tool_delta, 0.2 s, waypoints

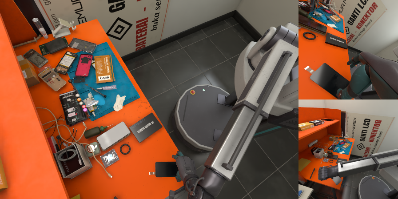R 197 835 34, -5 100 0, -5 0 100, 76, tips 15 2 122, 24 93 122, 6 93 123, -9 31 78, -18 32 70. Camera 1670, 8 91 40, 100 -9 0

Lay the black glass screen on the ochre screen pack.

R487480507501498504501t500500500i500499500m500500500r500500499l501500500
